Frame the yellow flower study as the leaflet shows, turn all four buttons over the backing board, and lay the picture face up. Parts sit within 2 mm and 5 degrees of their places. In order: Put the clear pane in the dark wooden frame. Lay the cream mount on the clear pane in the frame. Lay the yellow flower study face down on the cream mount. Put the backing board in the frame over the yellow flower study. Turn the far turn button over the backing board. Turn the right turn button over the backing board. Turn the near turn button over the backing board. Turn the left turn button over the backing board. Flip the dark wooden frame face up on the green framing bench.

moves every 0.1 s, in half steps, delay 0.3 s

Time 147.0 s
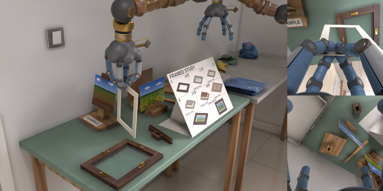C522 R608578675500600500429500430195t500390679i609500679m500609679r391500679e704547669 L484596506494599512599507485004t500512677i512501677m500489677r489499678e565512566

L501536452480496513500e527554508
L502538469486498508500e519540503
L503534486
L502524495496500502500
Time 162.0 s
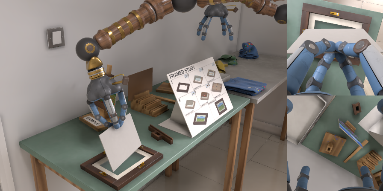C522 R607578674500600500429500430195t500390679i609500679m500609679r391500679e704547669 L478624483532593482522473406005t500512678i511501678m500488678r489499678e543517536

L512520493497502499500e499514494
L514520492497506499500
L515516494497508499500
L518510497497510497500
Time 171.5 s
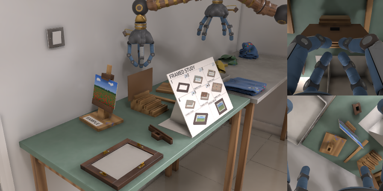C522 R608578675500600500429500430195t500390679i609500679m500609679r391500679e704547669 L500606615500600500492500600027t500523679i523500679m500477679r477500679e598507588

L501516497i495500500r505500500
L501508497t500495500i495500500m500505500r506500500
Lt500495500i495500500m500505500r506500500
Lt500495500i494500500m500505500r506500500
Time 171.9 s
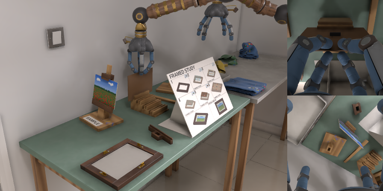C522 R608578675500600500429500430195t500390679i609500679m500609679r391500679e704547669 L500615615500600500492500600021t500520679i520500679m500480679r480500679e597512587

Lt500495500i494500499m500506499r506500499
Lt500499500i494500499m500506499r502500499
Lt500497498i495500497m500505497r506501497
L500496496t500492495i488499493m501512493r514501492
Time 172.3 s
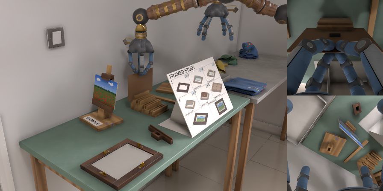C522 R608578675500600500429500430195t500390679i609500679m500609679r391500679e704547669 L500615615500600500492500600010t500515679i515500680m500485679r486500680e597513587

L501482497t500486491i481499487m501519487r522501486
L501462497t500485491i479499486m501521486r523501485
L501434497r522501486
L500408496i481498488m501519488e496452502
L500390496500502500500t500487492e496444502
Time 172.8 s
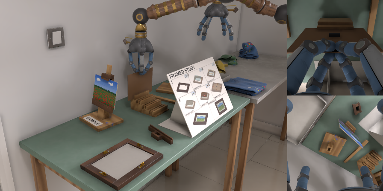C522 R608578675500600500429500430195t500390679i609500679m500609679r391500679e704547669 L500614615500600500492500600005t500513678i512501678m500488678r488499679e598512588

L502382490499506498500e499442498
L504384474501516497500e503436497
L507388451503526497500e502430495
L510400426505536496500
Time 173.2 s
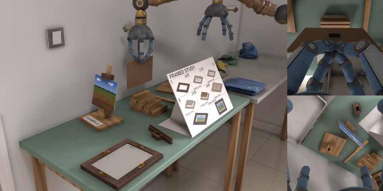C522 R608578675500600500429500430195t500390679i609500679m500609679r391500679e704547669 L500595615499600501492499600004t500512678i511501678m500488678r489499678e600502589

L512418406506544493500
L512434390508550492500e486442482
L510450382508556492500e475442476
L509466379508560492500i481497488r521503486e465454474
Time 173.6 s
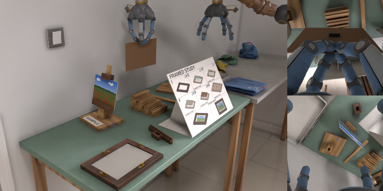C522 R608578675500600500429500430195t500390679i609500679m500609679r391500679e704547669 L502571606501600503511497599004t500512678i511501678m500488678r489499678e604485589

L506476378508562492500e452464470
L504490378509566490500e442474466
L500500378509568490500e436482462
L496512380509568492500e431492460
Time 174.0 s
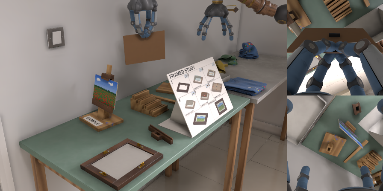C522 R608578675500600500429500430195t500390679i609500679m500609679r391500679e704547669 L505560582508599508550489586004t500512678i511501678m500488678r489499678e602471585

L493520381509570492500e425500458
L492528384509572492500e422508455
L489534389509572492500e425518456
L485544393509570492500e425530456
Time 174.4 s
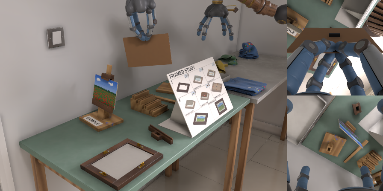C522 R608578675500600500429500430195t500390679i609500679m500609679r391500679e704547669 L505559556518598509585480549004t500512678i511501678m500488678r489499678e590464577

L480552398509570492500e426534454
L477560401510570493500e427540453
L474566404510570493500e432548453
L472574410510570493500e436554453
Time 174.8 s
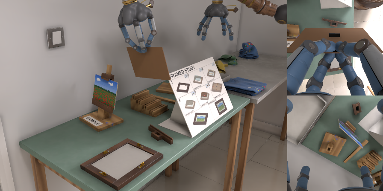C522 R608578675500600500429500430195t500390679i609500679m500609679r391500679e704547669 L503567531528596504596472496004t500512678i511501678m500488678r489499678e574466567

L467580414510566493500e440560452
L464586422509562496500e443568453
L461592430509558496500e449574452
L460594437507550497500e452576449
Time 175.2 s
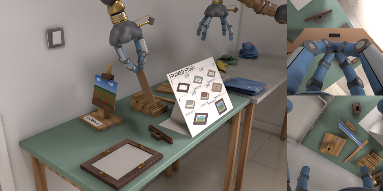C522 R608578675500600500429500430195t500390679i609500679m500609679r391500679e704547669 L497582510534594495577469445004t500512678i511501678m500488678r489499678e559475556

L458596442506544498500i481496488m500520487r521504486e455582445
L459592450504536500500
L461586460504528500500
L471562473503518501500
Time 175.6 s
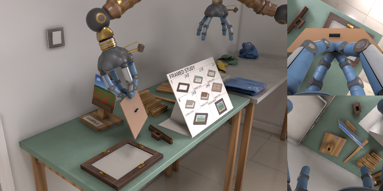C522 R607578674500600500429500430195t500390679i609500679m500609679r391500679e704547669 L488603493535593487544471415004t500512678i511501678m500488678r489499678e547490544

L485538485501510502500
L494514496502504504500
L500500500
hold
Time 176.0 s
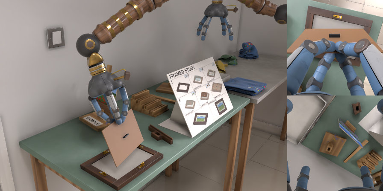C522 R607578674500600500429500430195t500390679i609500679m500609679r391500679e704547669 L479622483534592482523473407004t500512678i511501678m499489678r489499678e540506533

hold
hold
hold
hold
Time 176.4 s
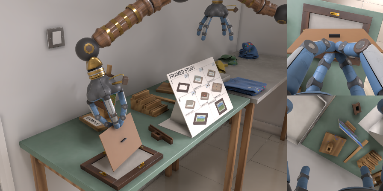C522 R608578675500600500429500430195t500390679i609500679m500609679r391500679e704547669 L478624483533593482522474406004t500512678i511501678m499489678r489499678e539508531

L505496502
hold
L503496503
Lt499486492i482495489m501519488r521505487e497500493
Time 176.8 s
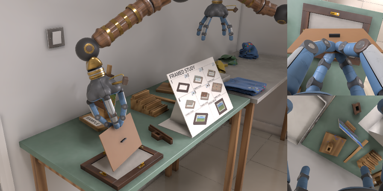C522 R607578674500600500429500430195t500390679i609500679m500609679r391500679e704547669 L478624483533593482522474406004t500512678i511501678m499489678r489499678e539508532

hold
L504498498
L506502498
L507508497498500501500
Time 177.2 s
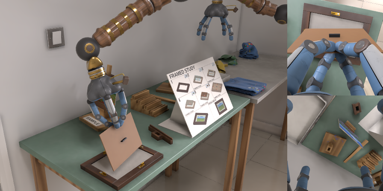C522 R607578674500600500429500430195t500390679i609500679m500609679r391500679e704547669 L478624483533593482522474406004t500512678i511501678m499489678r489499678e539507532

L510516493
L514520492498502501500
L516518491497504499500
L517512493497508497500e507530510
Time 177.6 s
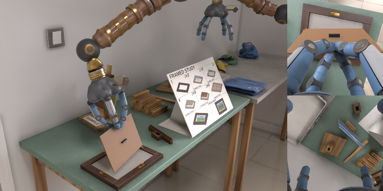C522 R607578674500600500429500430195t500390679i609500679m500609679r391500679e704547669 L479625483533593481522473406004t500512678i511501678m499488678r489499678e539508532

L517506495497514497500e511530519
L518504497496516495500e513526520
L517500499496516495500e512518519
L517500499496516495500
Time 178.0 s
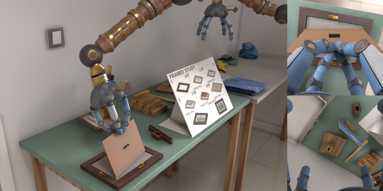C522 R607578674500600500429500430195t500390679i609500679m500609679r391500679e704547669 L481630481533592479519472406004t500512678i511501678m499488678r489499678e540512533

L514500498498512496500t499486491r522506486
L510500498499508498500t499492495i489497493m501512493r513504492
L504502500502502499500t500499499i498499499m500502499r502501499
L500506504t500501500i501500500m500499500r499500500
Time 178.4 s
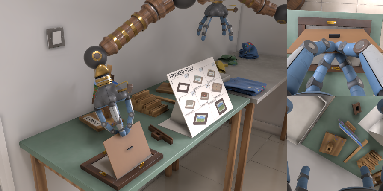C522 R607578675500600500429500430195t500390679i609500679m500609679r391500679e704547669 L484631480533590472506469405004t500512678i511501678m499488678r489499678e543514538

L497510508503500501500t500501500i502500500m500498500r499500500
L493516509503500503500t500501500i502499500m501498500r499500500
L490520511504500505500t500502499i502499499m501498499r498500499
L488524512504500505500t500508500i508499500m501492500r492500499
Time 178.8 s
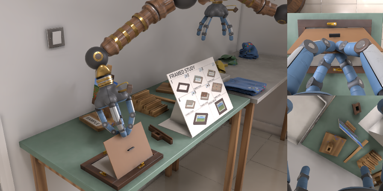C522 R608578674500600500429500430195t500390679i609500679m500609679r391500679e704547669 L485631481533590472503469405007t500513678i512501678m498487678r487499679e543515538

L488528512505500507500t500516500i516499500m501485500r484501499
L488532514505500507500t500518501i520500501m501481501r480501500
L488534514505500507500t500518501i520500501m501481501r481501501
L490536511505500507500t500516501i518500501m500482501r482500501e494524481
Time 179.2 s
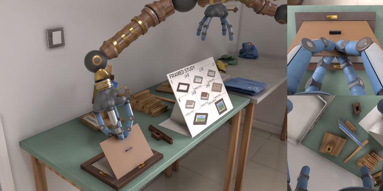C522 R608578675500600500429500430195t500390679i609500679m500609679r391500679e704547669 L482636483531591474503472404014t500517678i515500678m499484678r484499678e543518537

L492536508504500505500t500517500i518500500m500482500r483500500e495524478
L495532504504500505500t500515500i516500500m500484500r484500500e497526482
L499528503504500505500e499522487
L501524502502500506500t500504500e501520493
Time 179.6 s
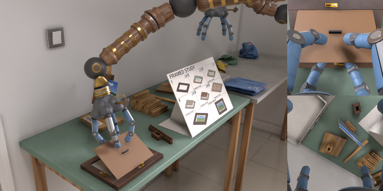C522 R607578675500600500429500430195t500390679i609500679m500609679r391500679e704547669 L479645486527594477504475403058t500539679i538500678m500462679r462500679e542523534

L503516501e501516493
L503508501501500502500
L498500501
L495496504
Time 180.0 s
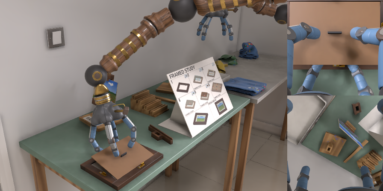C522 R607578674500600500429500430195t500390679i609500679m500609679r391500679e704547669 L477652487524595479505478403088t500554679i553500679m500447679r447500679e542527531

L494496507
L495496509
L495496509
L494492507
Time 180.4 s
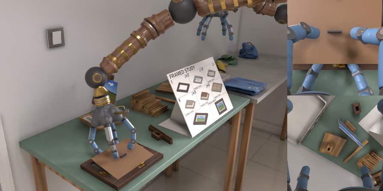C522 R607578674500600500429500430195t500390679i609500679m500609679r391500679e704547669 L476653488524595480505478403088t500554679i554500679m500446679r446500679e542528530

L496482506
L501468502
L512448493
L522428484e501442528
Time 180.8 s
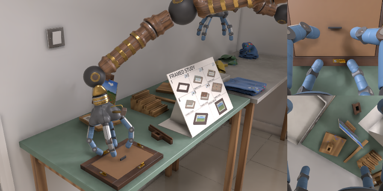C522 R607578674500600500429500430195t500390679i609500679m500609679r391500679e704547669 L474653489524595480505478403088t500554679i554500679m500446679r446500679e542528530

L528414479e501428528
L531408476
L528410475
L524422481
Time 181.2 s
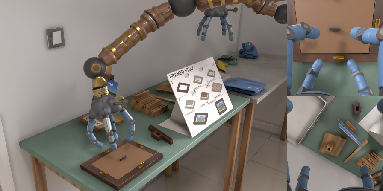C522 R607578674500600500429500430195t500390679i609500679m500609679r391500679e704547669 L476642488523595480505478403088t500554679i554500679m500446679r446500679e542519535

L518446486e504466509
L511470491
L507486495
hold
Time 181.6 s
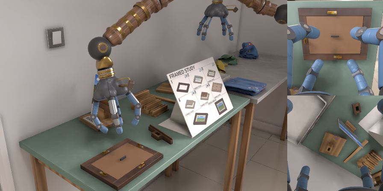C522 R608578674500600500429500430195t500390679i609500679m500609679r391500679e704547669 L482624483523595480505478402088t500554679i554500679m500446679r446500679e544503541

hold
hold
L496500502501492502500t500495500i496500500m500504500r504500500
L490502507500484504500m500505500r505500500
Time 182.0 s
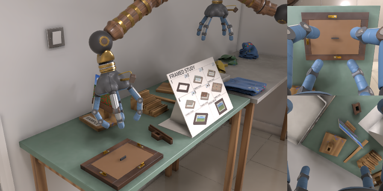C522 R607578674500600500429500430195t500390679i609500679m500609679r391500679e704547669 L483620482523595480505478403088t500554679i554500679m500446679r446500679e545500542

L482510510499468507500t500495500i496500500m500505500
L477520512500452511500t500495500i496500500m500505500r505500500e488528477
L474526511499442513500t500495500i496500500m500505500r505500500e486528473
L476530510500438515500t500495500i496500500m500505500r505500500e487528475
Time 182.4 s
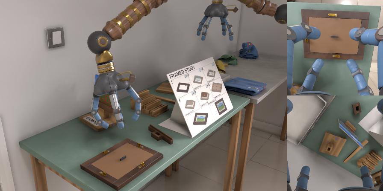C522 R608578674500600500429500430195t500390679i609500679m500609679r391500679e704547669 L482620483523595481511478403082t500550679i551500678m500449679r449500679e544501541

L481532511500436515500t500495500i496500500m500505500r505500500e492530482
L482530510500434515500t500495500i496500500m500505500r505500500e493526483
L484532509498434516500t500495500i496500500m500505500r505500500e494520487
L484530509499436518500t500495500i496500500m500505500r505500500e498522496
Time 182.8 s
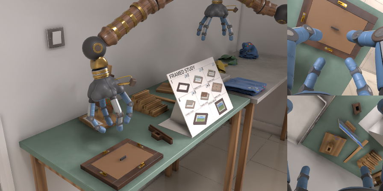C522 R607578674500600500429500430195t500390679i609500679m500609679r391500679e704547669 L476627486521597490552480417070t500544679i547500678m500455679r454500679e542507536

L484532509499436518500t500495500i496500500m500505500r505500500e499526498
L484534509500436515500t500495500i496500500m500505500r505500500e501530497
L485534511500440515500t500495500i496500500m500505500r505500500e503528501
L486532508499448513500t500495500i496500500m500505500r505500500e506526504
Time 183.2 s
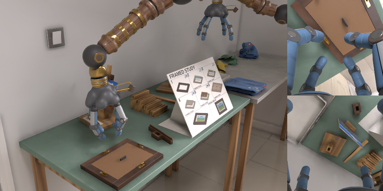C522 R607578674500600500429500430195t500390679i609500679m500609679r391500679e704547669 L471634488513599497588488454058t500538679i542500678m500460679r460500679e541511534

L490522507499464509500t500495500i496500500m500505500r505500500e505522502
L495514504501480506500t500495500i496500500m500505500r505500500e502518499
L499504503500490504500t500495500i496500500m500505500r505500500e500512500
Lt500495500i496500500m500505500r505500500
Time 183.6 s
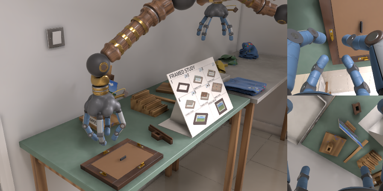C522 R607578674500600500429500430195t500390679i609500679m500609679r391500679e704547669 L466642491503600500600497498046t500531679i538500678m500466679r466500679e541516534

Lt500495500i496500500m500505500r505500500
Lt500495500i496500500m500505500r505500500
Lt500495500i496500500m500506500r505500500
Lt500495500i496500500m500506500r505500500
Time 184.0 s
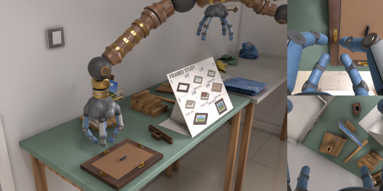C522 R607578674500600500429500430195t500390679i609500679m500609679r391500679e704547669 L465645491500600500600500509034t500525679i533500679m500472679r471500679e542517534

Lt500494500i496500501m500506500r505500500
Lt500494500i495500501m500506500r506500500
Lt500494500i495500500m500506500r506500500
Lt500494499i493500499m500506499r506500499
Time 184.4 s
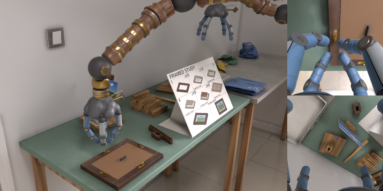C522 R607578674500600500429500430195t500390679i609500679m500609679r391500679e704547669 L465645491500600500600500508022t500519679i529500679m500478679r477500679e542517535

Lt500494499i493500499m500507499r506500499
Lt500494500m500506500r506500500
Li495500500m500505500r505500500
L502500499i495500500m500506500r506501500
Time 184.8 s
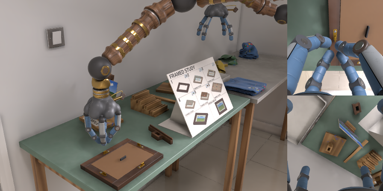C522 R607578674500600500429500430195t500390679i609500679m500609679r391500679e704547669 L465645491500600500600500508008t500512679i523500679m500484679r483500679e542517535

L502508499i495500500m500506499r508501499
L504520500i494500500r508501498
L504534500i494500499
L504538498i493500499
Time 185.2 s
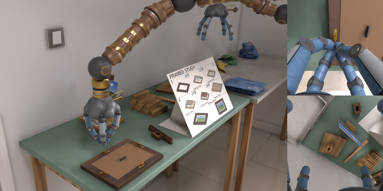C522 R607578674500600500429500430195t500390679i609500679m500609679r391500679e704547669 L465645491500600500600500508000t500508680i517500679m500489680r486499681e542518534

L502528499t500497498i492500498e497526484
L504518498i495499498
L504510498t500495497i493499496m499507496r510500495
L504506500
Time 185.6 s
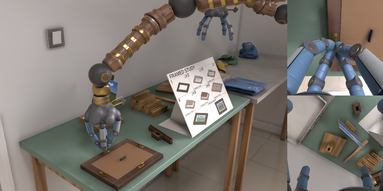C522 R607578674500600500429500430195t500390679i609500679m500609679r391500679e704547669 L465652491500600500600500508000t500509681i514501681m501490681r487500682e542523533

L504508500t500491495i490499494m500513494r514500492
L504512500r514501493
L506514498500496500500t500491496r514501493
L507518497500490500500
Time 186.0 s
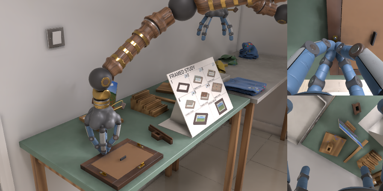C522 R608578674500600500429500430195t500390679i609500679m500609679r391500679e704547669 L465655491500600500600500508000t500508680i512501680m500491680r488499682e542525531

L509520496501484497500
L511524495501476497500
L514524492499464498500e502516495
L518524492499452498500
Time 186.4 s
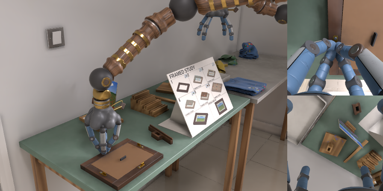C522 R608578675500600500429500430195t500390679i609500679m500609679r391500679e704547669 L465655491499600500599501512000t500508680i512502680m500492681r489499681e542526531

L521524493502434499500
L525524493502422499500e503516503
L525524498501418497500e506514504
L524524501501420497500e507518506
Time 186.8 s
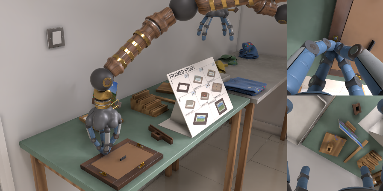C522 R608578675500600500429500430195t500390679i609500679m500609679r391500679e704547669 L466655490499600500593501537000t500508680i512502680m501492681r489498681e542526532

L523524503501422497500e508520508
L523524508501422497500e508520508
L519522509501420497500e507518506
L518524512501420497500e507520506
